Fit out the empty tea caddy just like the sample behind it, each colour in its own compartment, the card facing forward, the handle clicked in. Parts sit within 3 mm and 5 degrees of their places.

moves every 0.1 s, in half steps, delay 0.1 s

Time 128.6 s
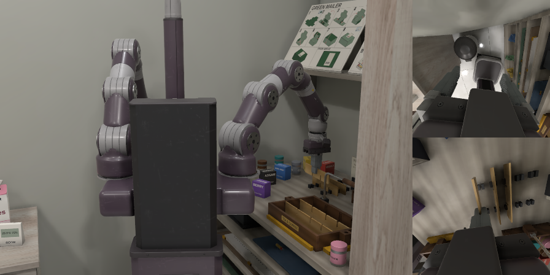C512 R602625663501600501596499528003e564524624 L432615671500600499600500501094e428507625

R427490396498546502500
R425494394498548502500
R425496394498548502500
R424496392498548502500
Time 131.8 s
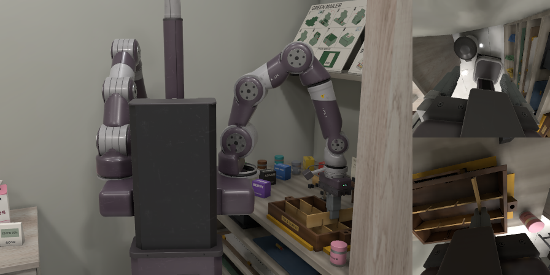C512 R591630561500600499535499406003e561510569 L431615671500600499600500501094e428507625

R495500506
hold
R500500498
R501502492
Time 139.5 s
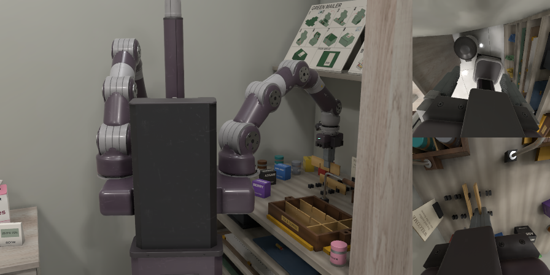C512 R614617659501600501410501456003e568523620 L432615671500600499600500501094e428507625

R460444385498444502500
R458448383498442502500
R458450383498442502500
R460456381498442502500
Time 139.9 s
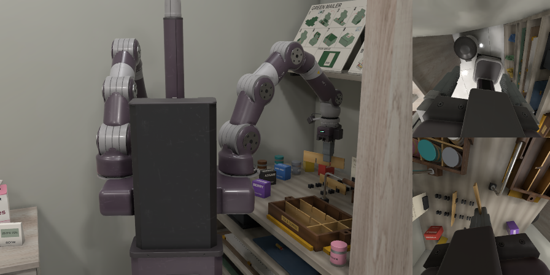C512 R606606637501600501433501426003e558509605 L432615671500600499600500501094e428507625

R459464379498440502500
R457480377498440502500
R455494375498438502500
R457502373498438500500
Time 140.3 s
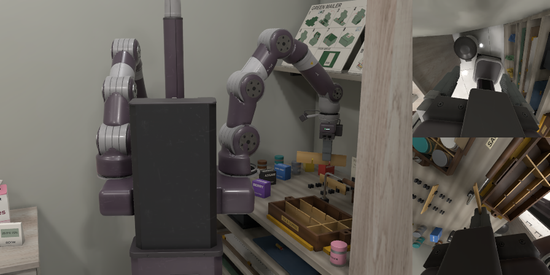C512 R598599612500600501469501405003e547500591 L432615671500600499600500501094e428507625

R457506373498438500500
R457510379498440500500
R460516389498444502500
R471540416496458502500
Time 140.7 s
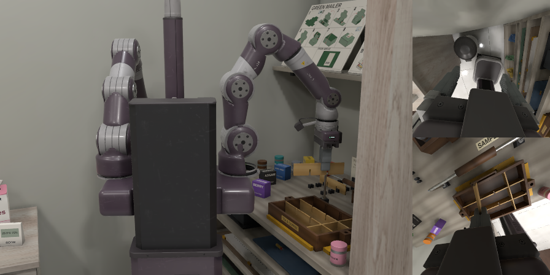C512 R589601584500600502517502402003e537497580 L431615671500600499600500501094e428507625

R481566445496472500500
R490590475
R497596490
R498580498e574534494 Le500502500
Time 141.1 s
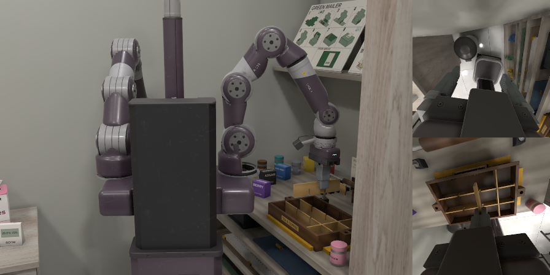C512 R586613575499600500534500406003e544500578 L431615671500600499600500501094e428507625

R498554498
R498528498
hold
hold
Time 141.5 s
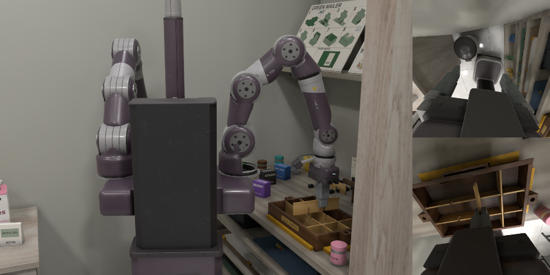C512 R586626575499600500534500406003e556506577 L432615671500600499600500501094e428507625

hold
R500502496500498500500
R501504494
R501508492
